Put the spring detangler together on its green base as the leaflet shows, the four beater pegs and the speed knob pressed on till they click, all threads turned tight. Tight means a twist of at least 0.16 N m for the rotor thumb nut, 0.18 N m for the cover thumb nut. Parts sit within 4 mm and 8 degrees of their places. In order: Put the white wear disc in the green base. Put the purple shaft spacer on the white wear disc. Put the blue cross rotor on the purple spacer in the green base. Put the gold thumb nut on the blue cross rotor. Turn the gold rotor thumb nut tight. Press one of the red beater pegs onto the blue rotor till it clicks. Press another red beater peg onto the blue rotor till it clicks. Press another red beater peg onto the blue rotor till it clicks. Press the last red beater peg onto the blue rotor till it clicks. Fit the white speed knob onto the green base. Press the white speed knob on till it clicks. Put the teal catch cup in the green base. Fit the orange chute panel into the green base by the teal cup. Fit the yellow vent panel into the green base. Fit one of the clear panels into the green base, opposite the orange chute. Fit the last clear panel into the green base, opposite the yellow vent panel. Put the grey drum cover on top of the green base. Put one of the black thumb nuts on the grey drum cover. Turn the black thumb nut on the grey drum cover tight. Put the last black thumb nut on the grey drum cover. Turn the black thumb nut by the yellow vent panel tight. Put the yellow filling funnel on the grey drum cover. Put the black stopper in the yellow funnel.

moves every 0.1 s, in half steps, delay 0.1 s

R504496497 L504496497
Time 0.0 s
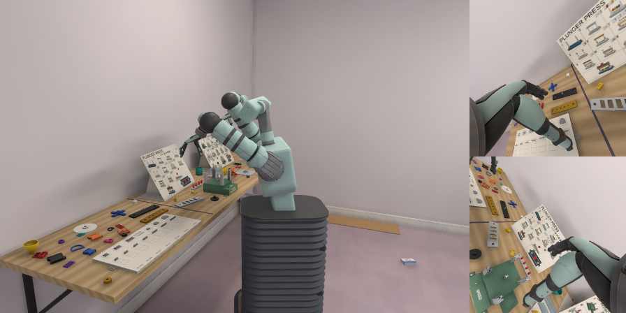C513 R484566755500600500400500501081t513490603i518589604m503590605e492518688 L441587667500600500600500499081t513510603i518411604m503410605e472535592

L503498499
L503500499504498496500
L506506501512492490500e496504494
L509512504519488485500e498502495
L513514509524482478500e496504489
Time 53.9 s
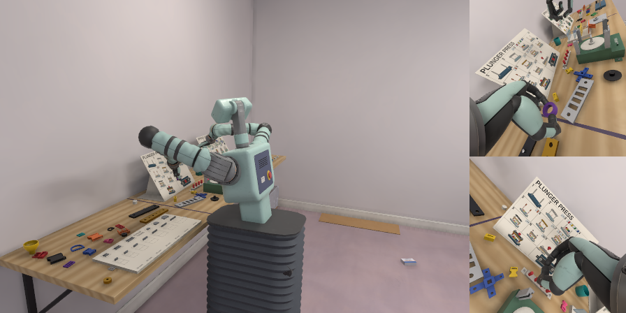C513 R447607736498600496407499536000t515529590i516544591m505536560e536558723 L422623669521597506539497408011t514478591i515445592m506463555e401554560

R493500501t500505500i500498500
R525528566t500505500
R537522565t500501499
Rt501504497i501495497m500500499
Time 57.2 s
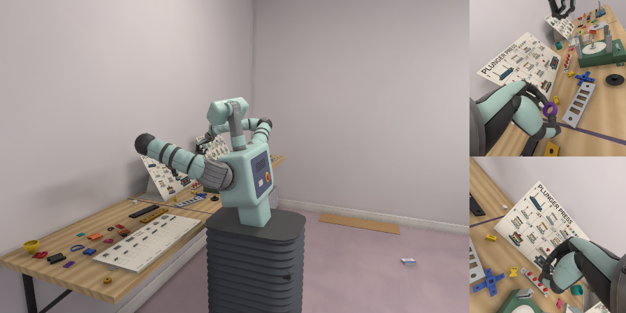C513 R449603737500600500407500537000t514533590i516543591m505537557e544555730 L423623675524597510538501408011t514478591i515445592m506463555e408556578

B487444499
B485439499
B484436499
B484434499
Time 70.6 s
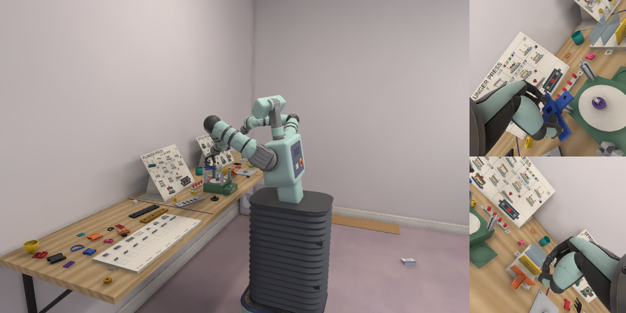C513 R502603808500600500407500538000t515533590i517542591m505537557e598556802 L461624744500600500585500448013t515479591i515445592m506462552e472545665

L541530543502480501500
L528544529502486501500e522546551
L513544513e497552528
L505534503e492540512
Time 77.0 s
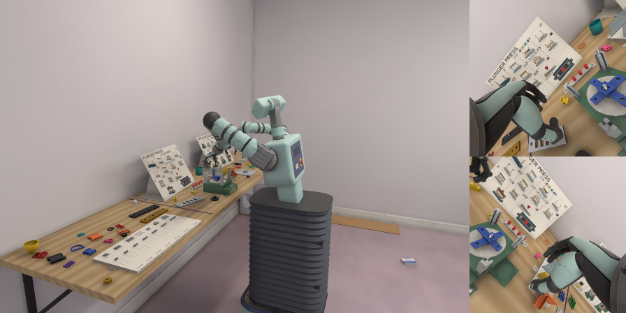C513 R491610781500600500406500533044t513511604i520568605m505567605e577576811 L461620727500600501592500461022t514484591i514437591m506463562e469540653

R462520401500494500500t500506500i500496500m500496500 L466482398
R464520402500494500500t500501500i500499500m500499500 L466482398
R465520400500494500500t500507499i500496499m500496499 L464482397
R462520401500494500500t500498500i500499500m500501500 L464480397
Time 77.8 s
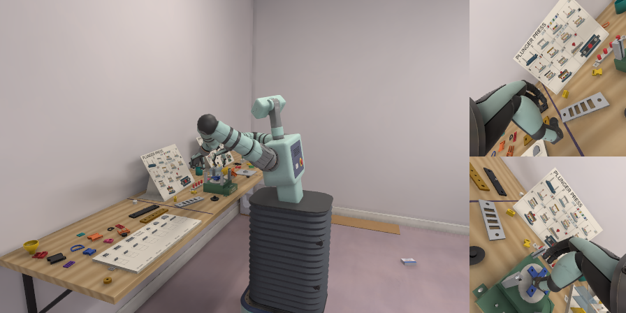C513 R474620738500600500403500526038t513514604i520565605m505565605e531587798 L445612684500600501592500461022t514484591i514437591m506463562e469539605

R463520404499494502500 L467480401
R463520404500494500500 L466480403
R465520404499494502500 L466480403
R464522406497494501500e451528418 L468480403
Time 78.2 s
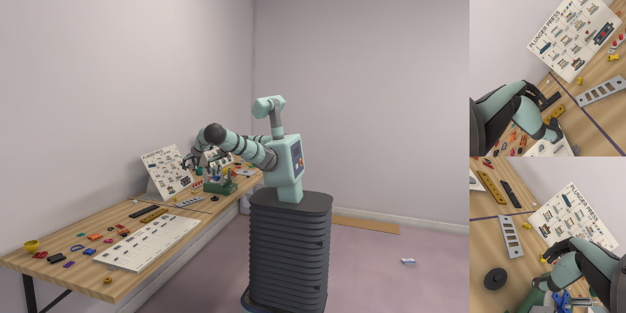C513 R465625717500600501402500521039t513513604i520565606m505565605e514590781 L437609662500600501592500461022t514484591i514437591m506463562e478547582

R464522406497494501500e458530414 L469480404
R466518412499494502500e466524416 L470480412
R468516417499494502500 L473482424
R474520431 L480486441
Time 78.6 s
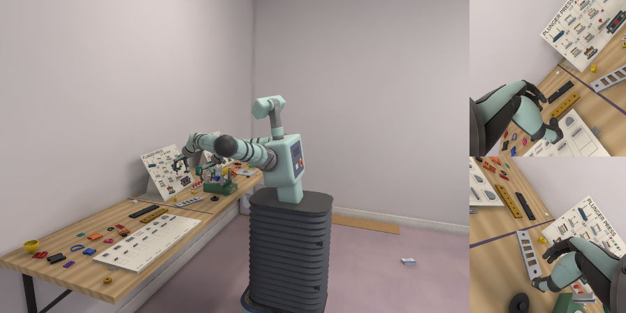C513 R457630696501600501401500517039t513513604i520565606m505565605e504594762 L429605641500600501592500461022t514484591i514437591m506463562e490556568

R479524447496498503500 L486490460
R487526467496498503500 L494490477
R494528486497498501500
R499522497
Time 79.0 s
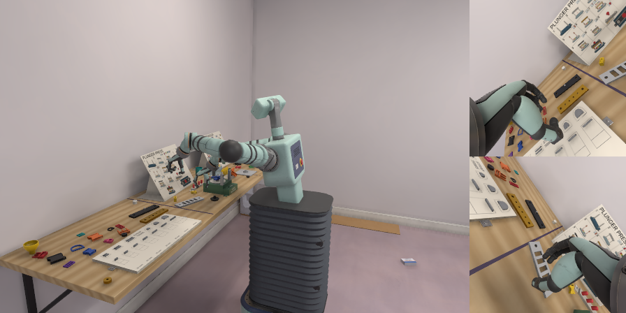C513 R452636683500600501401500515039t513513604i520565606m505565605e501598750 L426603631500600500592500461022t514484591i514437591m506463562e495560564

hold
hold
hold
hold
hold
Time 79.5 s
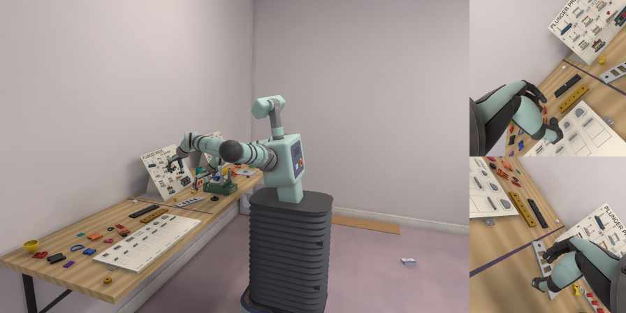C513 R452639682500600500401500514039t513513604i520565606m505565605e502600749 L426603631500600500592500461022t514484591i514437591m506463562e495560564

R504498506 L504496504
hold
R503496504
hold
hold
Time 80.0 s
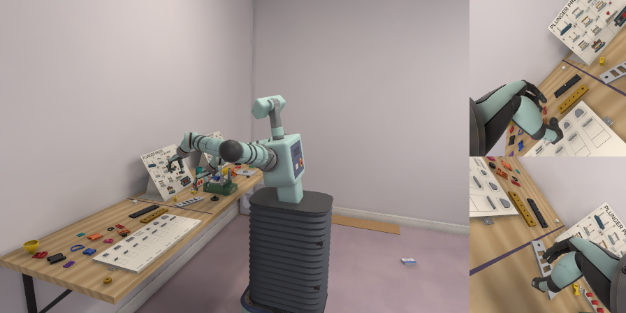C513 R452639683500600500401500514039t513513604i520565606m505565605e502600750 L426603631500600500592500461022t514484591i514437591m506463562e495559564

hold
B500502500
B500506500
B499512500
R501498498 B499518500
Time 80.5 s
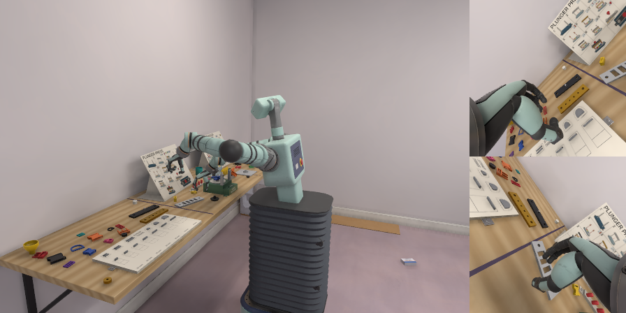C513 R452639682500600500401500515039t513513604i520565606m505565605e502600749 L426603631500600500592500461022t514484591i514437591m506463562e494559563

B499525500
B498531499
B498536499
B498541500
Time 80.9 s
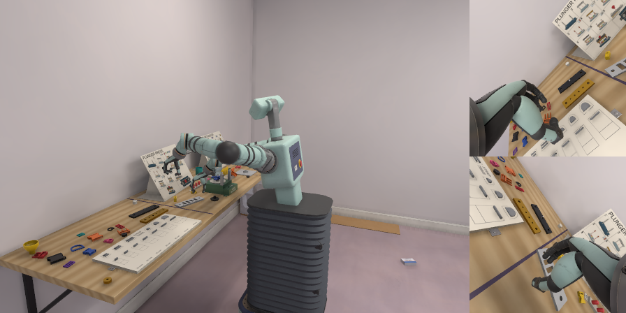C513 R448639672500600500401500515039t513513604i520565606m505565605e498600739 L422603621500600500592500461022t514484591i514437591m506463562e491560553

B497547500
B497551499
B497555499
B497560500
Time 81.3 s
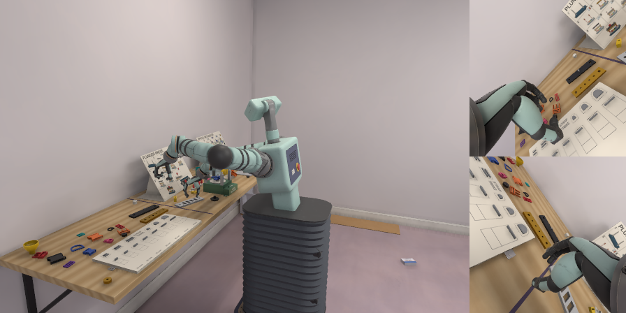C513 R440639651500600500401500515039t513513604i520565606m505565605e489600714 L414603599500600500592500461022t514484591i514437591m506463562e481560529

B497563500
B497566499
B496568499
B496570500
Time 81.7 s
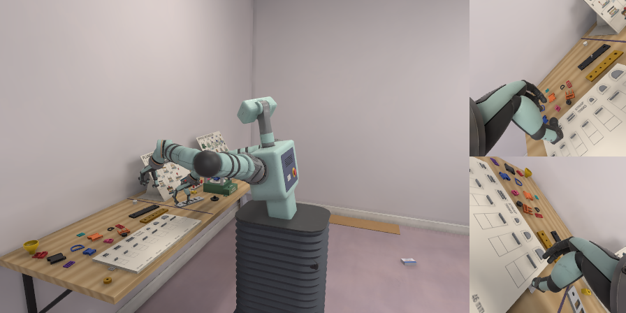C513 R430639625500600500401500515039t513513604i520565606m505565605e479600688 L404603573500600500592500460022t514484591i514437591m506463562e471560502

B496572500
B496573499
B496573499
B497572499
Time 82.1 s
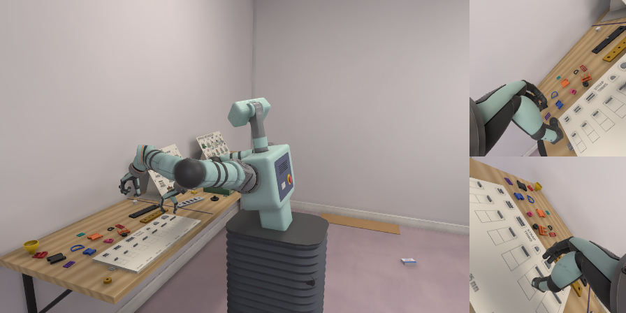C513 R420639599500600500401500515039t513513604i520565606m505565605e471600665 L394603547500600500592500460022t514484591i514437591m506463562e462560480

B497571499
B496571500
B496569500
B496566499
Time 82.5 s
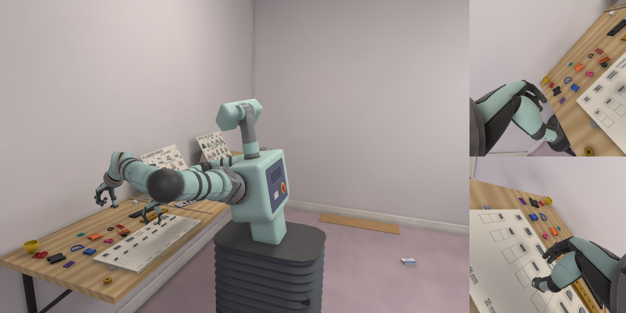C513 R409640570500600500401500515039t513513604i520565606m505565605e460600636 L383603518500600500592500460022t514484591i514437591m506463562e451559451

B497563499
B497560499
B497556500
B497552500
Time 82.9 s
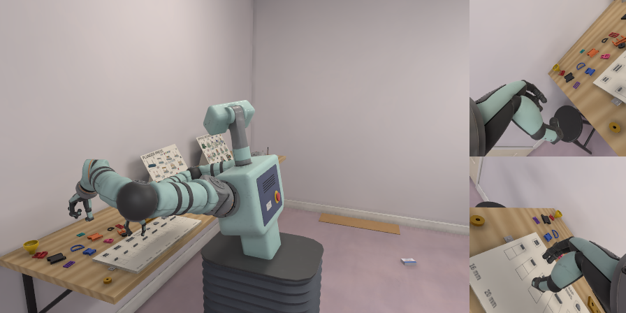C513 R399639543500600500401500516039t513513604i520565606m505565605e450600610 L373603492500600500592500460022t514484591i514437591m506463562e441559424

B497548500
B498543499
B498537499
B498531500
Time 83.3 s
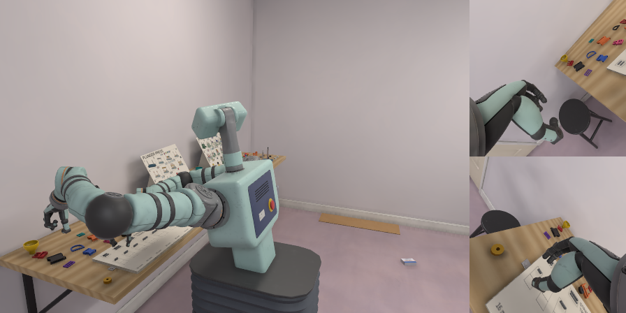C513 R392639523500600500401500516039t513513604i520565606m505565605e443600590 L365603472500600500592500460022t514484591i514437591m506463562e433559405

B499526500
B499520500
B499514500
B500507500
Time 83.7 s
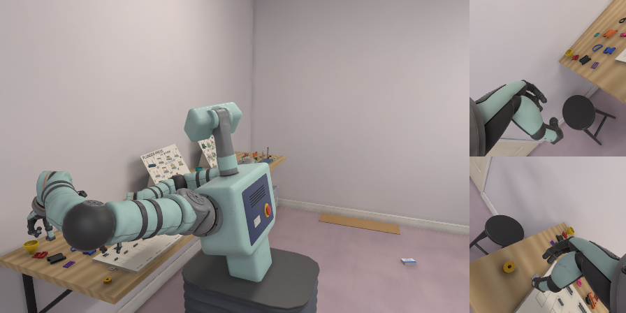C513 R387639513500600500401500516039t513513604i520565606m505565605e439600579 L361603461500600500592500460022t514484591i514437591m506463562e429559394

hold
hold
hold
hold
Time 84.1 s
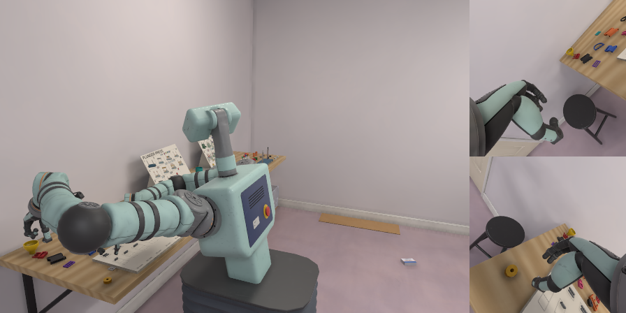C513 R387639511500600500401500516039t513513604i520565606m505565605e438600578 L360603460500600500592500460022t514484591i514437591m506463562e428559392

hold
R501508489
R503522481
R501530476
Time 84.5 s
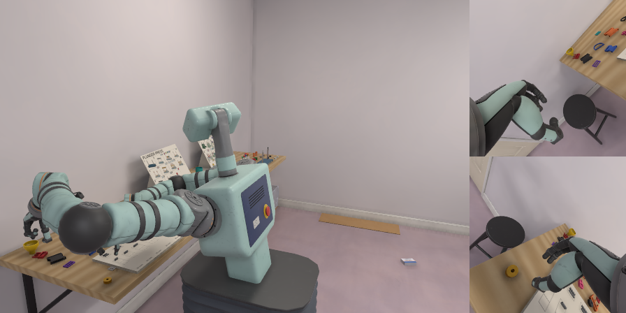C513 R387640510500600500401500516039t513513604i520565606m505565605e438601577 L360603459500600500592500460022t514484591i514437591m506463562e428559392

R500530473500498500500
R503524477
R504516484
R502506492
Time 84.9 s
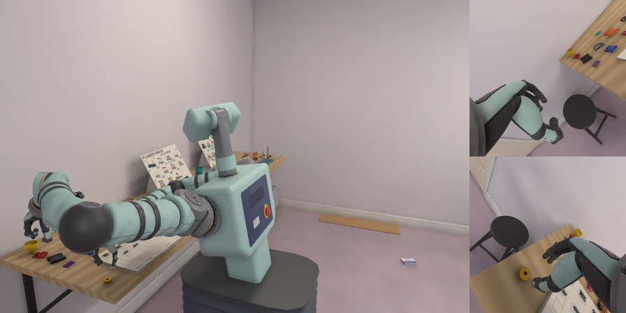C513 R386647505501600500401501515039t513513604i520565606m505565605e438604571 L360603460500600500592500460022t514484591i514437591m506463562e428559392

R503500499
hold
hold
R502514501
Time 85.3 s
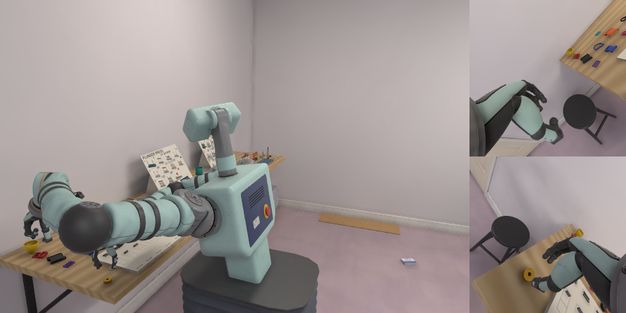C513 R386649504500600500401500515039t513513604i520565606m505565605e438605570 L360603460500600500592500460022t514484591i514437591m506463562e428559392

R502534501
R504546502499500502500
R504548502
R504538502
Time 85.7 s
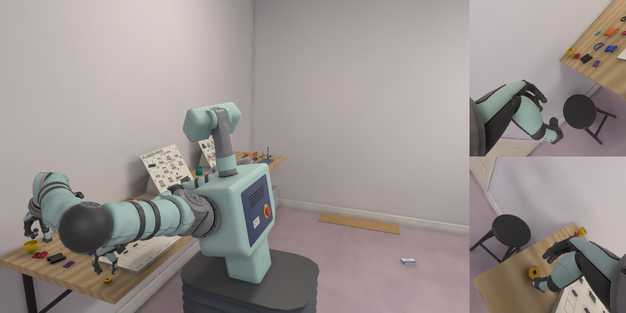C513 R386655504500600500401500515039t513513604i520565606m505565605e439608570 L360603460500600500592500460022t514484591i514437591m506463562e428559392

R504526502
R504512502
hold
R502496501
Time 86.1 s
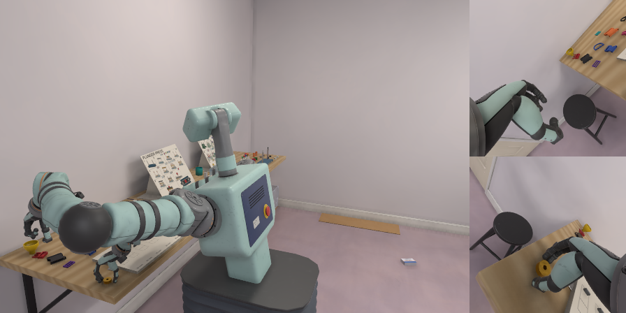C513 R386662504500600500401500515039t513513604i520565606m505565605e440612569 L360603460500600500592500460022t514484591i514437591m506463562e428559392

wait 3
R501496503500498500500
Rt500503500i500496500m500498500
R503496504t500506500i500494500m500495500
Ri500494500
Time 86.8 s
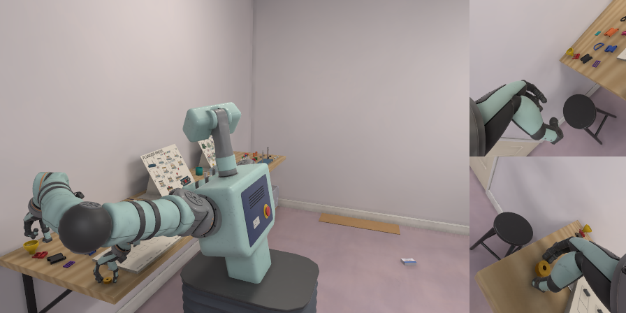C513 R386662504500600500401500514038t513514604i520564606m505565605e440612569 L360603460500600500592500460022t514484591i514437591m506463562e428559392

Rt500505500i500494499m500496500
Rt500504500i500494500m500496500
Rt500504500i500494500m500496500
Rt500504500i500497500m500496500
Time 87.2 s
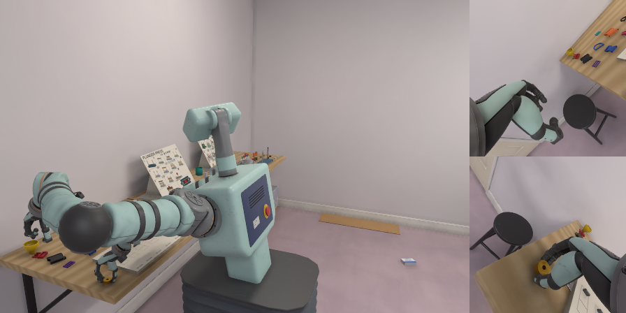C513 R386662504500600500401500514026t513520605i520557605m505559605e440612570 L360603460500600500592500460022t514484591i514437591m506463562e428559392

Rt500499500i500501499m500496500
Rm500496500
Rt500502500i500498500m500501500
Rt501508499i500495500m500499500
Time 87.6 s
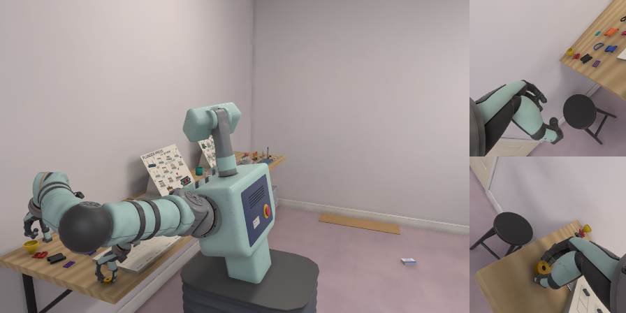C513 R386662504500600500401500514024t513519605i520556605m505555605e440612570 L360603460500600500592500460022t514484591i514437591m506463562e428559392

hold
Rt500506499m500498499
Ri499496499
hold
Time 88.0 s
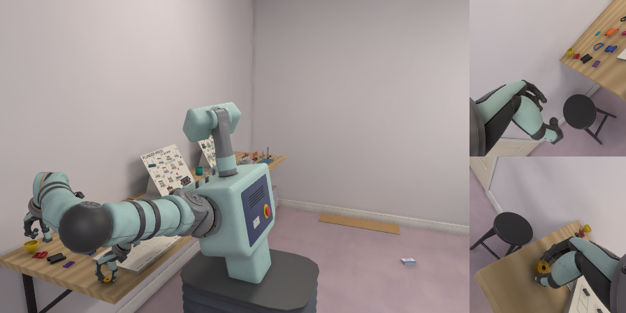C513 R386662504500600500401500514021t513521605i521555606m505555605e440612570 L360603460500600500592500460022t514484591i514437591m506463562e428559392

Rt501506499
hold
hold
R502484501
R502470501
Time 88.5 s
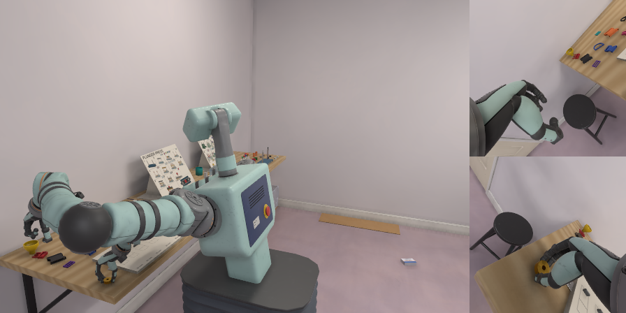C513 R386662504500600500401500514021t512521605i520555606m505555605e440612570 L360603460500600500592500460022t514484591i514437591m506463562e428559392

R502456501
R504444500e489470504
R511436501500496500500
R518436504500492500500
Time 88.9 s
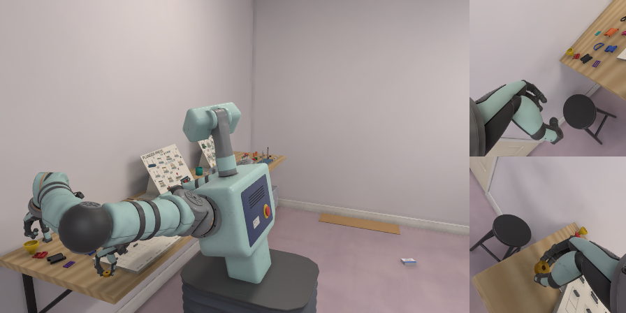C513 R386654504500600500401500514021t512521605i520555606m505555605e439608571 L360603460500600500592500460022t514484591i514437591m506463562e428559392

R532446507500482500500i499495499
R547460510501474498500t501507498
R555470511501470498500t502508498m500498500
R556478512500470500500i499495498
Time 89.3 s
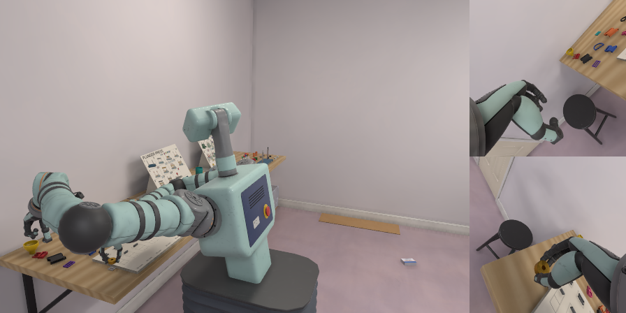C513 R393643505500600500400500501021t512521605i520555606m505555605e438603577 L360603460500600500592500460022t514484591i514437591m506463562e428560392

R551484510500472500500i499494498
R543486508501476498500
R530488506501484498500
R521492504501490498500
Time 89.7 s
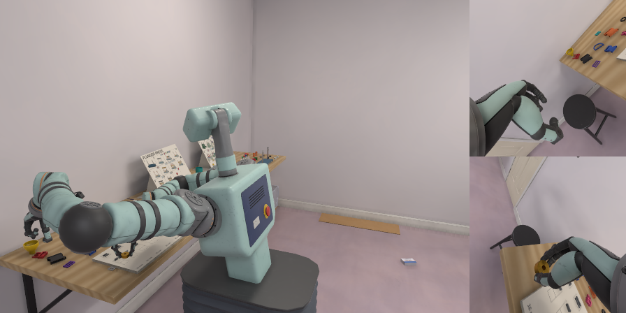C513 R403639507499600500402499480021t513522605i520555606m505555605e441603585 L360603460500600500592500460022t514484591i514437591m506463562e428560392

R513496502
R505496503500498500500
hold
hold
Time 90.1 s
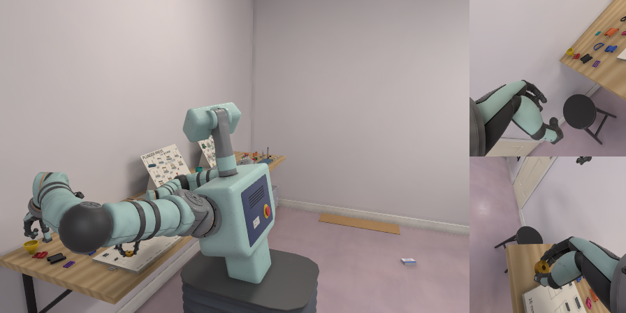C513 R406638508500600501403500476021t513522605i520555606m505555605e441602587 L360603460500600500592500460022t514484591i514437591m506463562e428560392

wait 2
R503498499
hold
R503496499
hold
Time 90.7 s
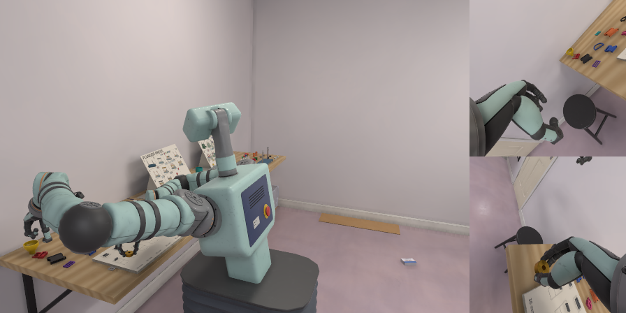C513 R405638508500600501403500476021t513522605i520555606m505555605e441603587 L360603460500600500592500460022t514484591i514437591m506463562e428560392

Rt500507498m500498499
hold
B500499500
B500496500
B501490500
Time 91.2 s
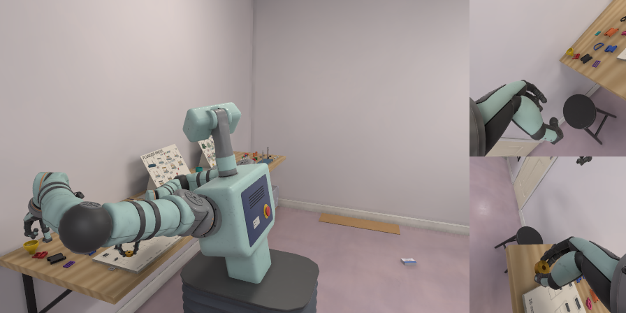C513 R405638508500600501403500476021t512521604i520555605m505555605e441602587 L360603460500600500592500460022t514484591i514437591m506463562e428560392

B501485500
B502480500
B502474500
B502469500
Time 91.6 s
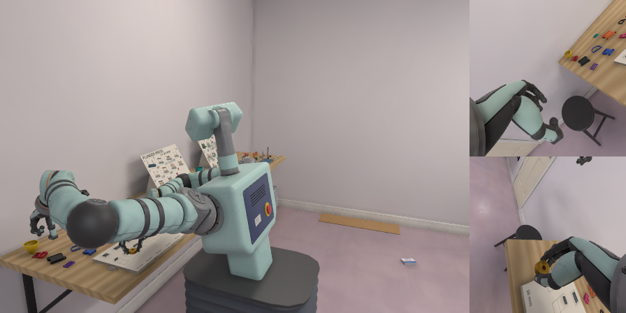C513 R408638513500600501403500476021t512521604i520555605m505555605e443602593 L362603465500600500592500460022t514484591i514437591m506463562e430559398

B503465500
B504461500
B503456501
B503451501
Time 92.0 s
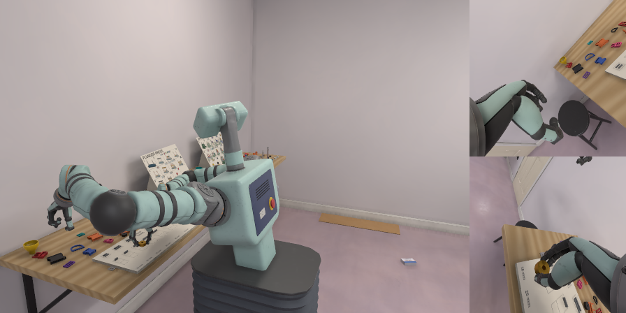C513 R413638528500600501403500476021t512521604i520555605m505555605e448602607 L367603480500600500592500460022t514484591i514437591m506463562e435559412

B504448500
B505444500
B505441500
B505438500
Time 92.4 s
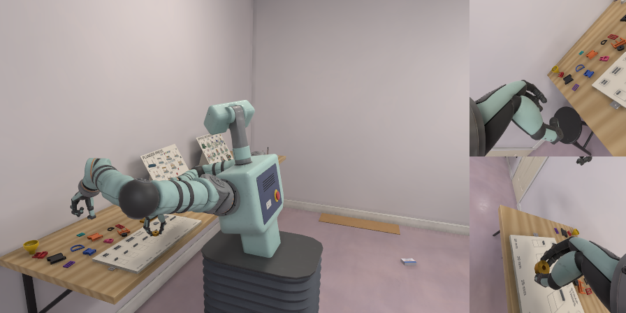C513 R421638552500600501403500475021t512521604i520555605m505555605e458602635 L376603504500600500592500460022t514484591i514437591m506463562e445559440

B505435500
B505432501
B506431501
B506429500
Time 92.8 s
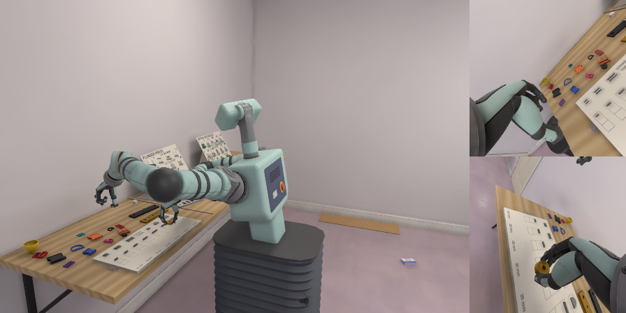C513 R430638576500600501403500475021t512521604i520555605m505555605e465602656 L384603528500600500592500460022t514484591i514437591m506463562e453559460

B505428500
B506427500
B506426500
B506427501
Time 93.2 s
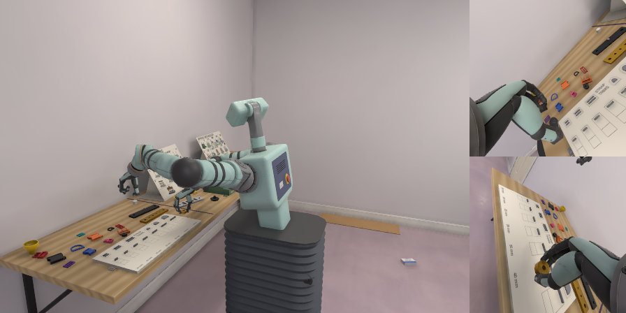C513 R440638606500600501403500475021t512521604i520555605m505555605e475602685 L395603558500600500592500460022t514484591i514437591m506463562e463560490

B506427501
B506427500
B505428500
Rt502507499 B505430500
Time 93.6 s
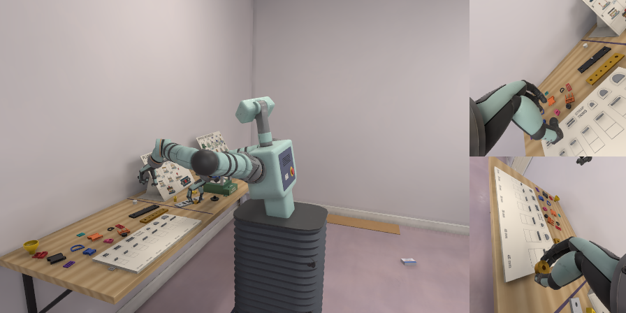C513 R451638636500600501403500475021t512521604i520555605m505555605e486602716 L406603588500600500592500460022t514484591i514437591m506463562e474560521

B506431500
B506433501
B505436501
B504439500
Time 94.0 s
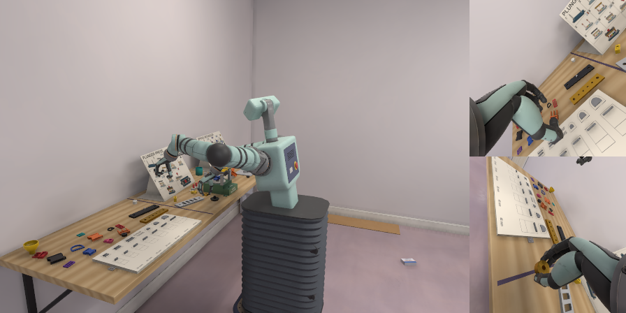C513 R461638665500600500403500475021t513521605i520555605m505555605e496602744 L416603617500600500592500460022t514484591i514437591m506463562e484560550

B504442500
B505445500
B504448500
B504452500
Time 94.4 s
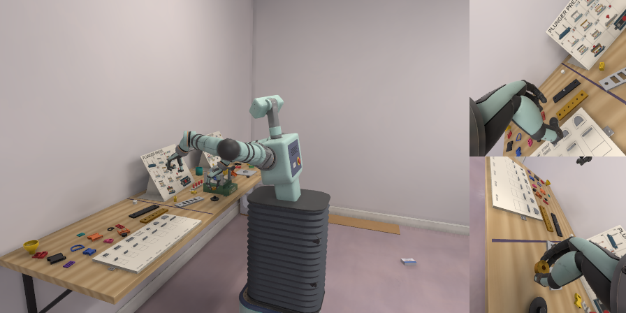C513 R469638690500600501403500475021t513521605i520555605m505555605e504602769 L425603641500600500592500460022t514484591i514437591m506463562e493560574

B504457500
B503462501
B502466501
R502498496500500500500 B502470500
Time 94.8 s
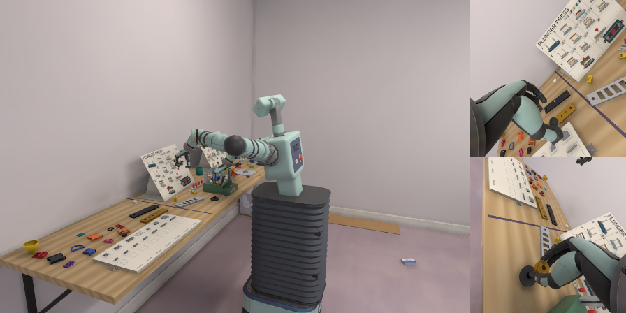C513 R476638708500600500403500475021t513521605i520555605m505555605e510602787 L431603660500600500592500461022t514484591i514437591m506463562e499560592

B502476500
B502481500
B501486500
B501491500
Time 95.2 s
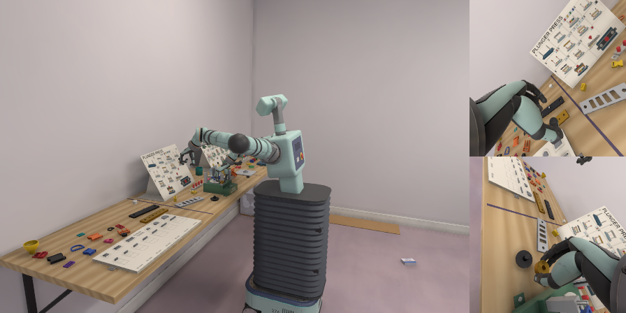C513 R479638719500600500403500475021t513521605i520555605m505555605e514603798 L435603670500600500592500461022t514484591i514437591m506463562e503560603

hold
R503496499
hold
hold
